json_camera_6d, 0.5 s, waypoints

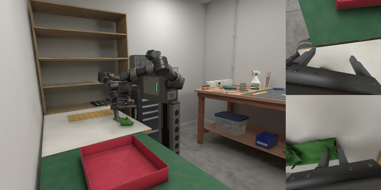R -244 208 1495, 9 99 9, -65 -1 76, 25. L -110 156 1096, 3 98 17, -99 6 -16, 110. Base. Camera 461, -3 -99 -17
{"right": {"position": [-0.244, 0.208, 1.495], "rotation": [-0.750, 0.131, -0.648, -0.655, -0.007, 0.756], "gripper": 0.025}, "left": {"position": [-0.110, 0.156, 1.096], "rotation": [0.164, 0.163, -0.973, -0.986, 0.059, -0.156], "gripper": 0.110}, "base": [0.000, 0.000, 0.000]}

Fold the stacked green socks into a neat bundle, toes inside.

{"right": {"position": [-0.241, 0.212, 1.492], "rotation": [-0.750, 0.135, -0.647, -0.653, 0.001, 0.757], "gripper": 0.007}, "left": {"position": [-0.111, 0.157, 1.095], "rotation": [0.164, 0.164, -0.973, -0.986, 0.060, -0.156], "gripper": 0.110}, "base": [0.000, 0.000, 0.000]}
